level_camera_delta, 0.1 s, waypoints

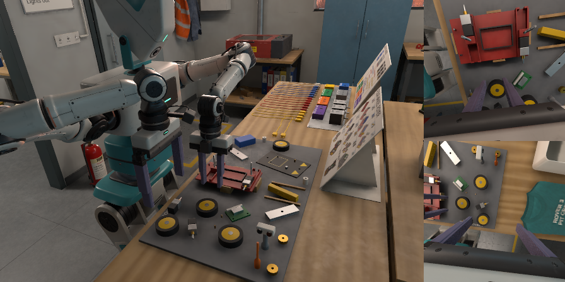R -141 436 616, 0 100 0, -43 0 -90, 128. L -31 571 817, -3 100 -7, 91 0 -41, 47. Base. Camera 658, -2 46 89, 100 5 0

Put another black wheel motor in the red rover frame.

R501499500500500500500 L379513462490499505500 B500500500
